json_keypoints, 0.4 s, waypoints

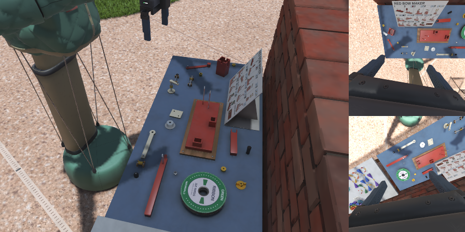R 707 -223 689, 0 0 -100, 0 100 0, 110. L 720 389 716, 0 0 -100, 0 -100 0, 110. Base. Camera 1138 -978 1131, -31 64 -70, 90 44 0
{"right": {"points": [707.7, -222.6, 809.0, 707.2, -287.8, 689.1, 707.3, -157.8, 688.9]}, "left": {"points": [720.9, 389.0, 836.5, 720.5, 324.0, 716.5, 720.5, 454.0, 716.5]}, "base": [0.0, 0.0, 0.000]}

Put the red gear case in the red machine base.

{"right": {"points": [706.7, -220.7, 811.0, 706.4, -286.0, 691.2, 706.4, -156.0, 690.8]}, "left": {"points": [719.9, 390.9, 836.5, 719.7, 325.8, 716.5, 719.6, 455.8, 716.4]}, "base": [53.7, -40.3, 0.132]}
